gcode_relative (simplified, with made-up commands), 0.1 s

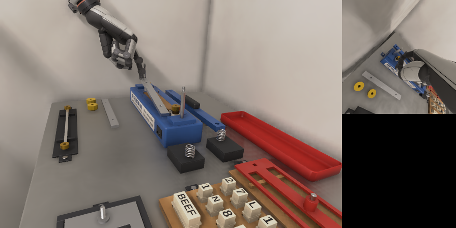R 608 175 113, -14 -14 -98, 94 -32 -9, 0, tips 47 111 135, 40 156 172, 7 57 90, -14 54 83, -31 53 77. Base. Camera 270 -430 266, 64 67 -38, 73 -68 5

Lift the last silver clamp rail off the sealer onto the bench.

G91 G1 X1.0 Y0.3 Z-0.6
